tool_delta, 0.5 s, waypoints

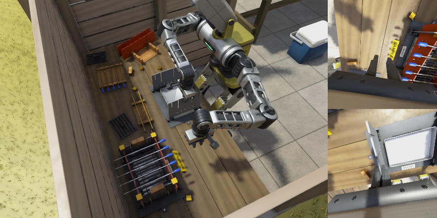R 77 945 689, 1 100 0, -39 0 92, 3. L 112 890 405, 0 100 -1, -93 0 -37, 23. Base. Camera 1096, -3 83 56, 100 4 0

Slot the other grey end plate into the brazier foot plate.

R500500520500500500497 L500500500 B500500500
